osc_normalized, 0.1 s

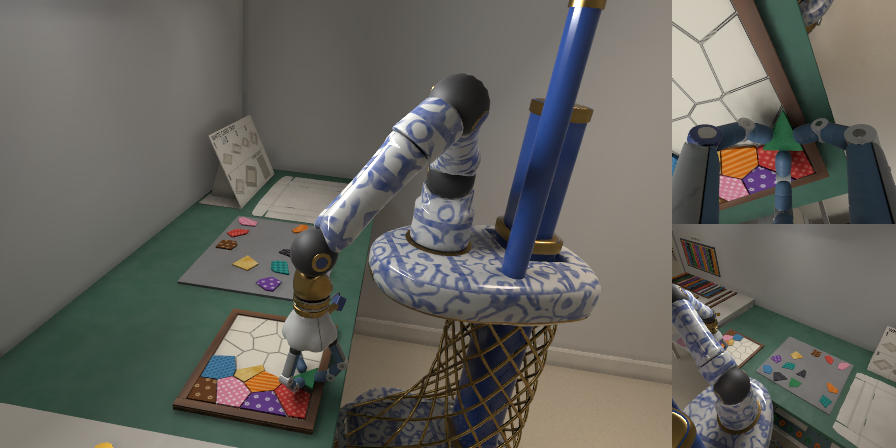R 392 342 22, -2 1 -100, -35 93 1, 25, tips 0 -22 132, 18 9 132, -17 9 132. Base. Camera 458 964 594, -14 -91 -40, -99 11 9

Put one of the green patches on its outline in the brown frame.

[-0.001, 0.001, -0.012, 0.000, 0.000, 0.000, 0.86, 0.000, 0.000, 0.000, 0.000, 0.000, 0.000, 0.000, 0.000, 0.000, 0.000, 0.000, 0.000]
